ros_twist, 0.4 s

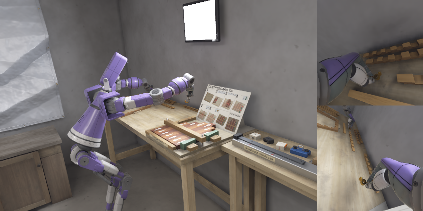R 680 -262 150, 1 1 -100, 63 78 1, 0, tips 15 40 125, 16 54 125, 7 45 64, -10 42 57. L 705 412 34, 0 0 -100, -85 -53 0, 0, tips 15 -39 124, 16 -54 126, 7 -44 72, -10 -40 63. Base. Camera -451 -1859 703, 45 85 -28, 86 -49 -10

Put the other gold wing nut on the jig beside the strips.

right_twist: {linear: {x: 0.000, y: 0.000, z: 0.000}, angular: {x: 0.00, y: 0.00, z: 0.00}}
right_gripper: {position: 0.000}
right_thumb: {thumb_x: 0.000, thumb_y: 0.000, thumb_z: 0.000}
right_index: {index_x: 0.000, index_y: 0.000, index_z: 0.000}
right_middle: {middle_x: 0.000, middle_y: 0.000, middle_z: 0.000}
right_ring: {ring_x: 0.000, ring_y: 0.000, ring_z: 0.000}
left_twist: {linear: {x: -0.001, y: 0.000, z: 0.091}, angular: {x: 0.00, y: 0.00, z: 0.00}}
left_gripper: {position: 0.000}
left_thumb: {thumb_x: 0.001, thumb_y: -0.003, thumb_z: -0.001}
left_index: {index_x: 0.001, index_y: 0.002, index_z: -0.001}
left_middle: {middle_x: 0.000, middle_y: 0.000, middle_z: -0.010}
left_ring: {ring_x: 0.000, ring_y: 0.000, ring_z: -0.007}
cmd_vel: {linear: {x: 0.000, y: 0.000}, angular: {z: 0.000}}
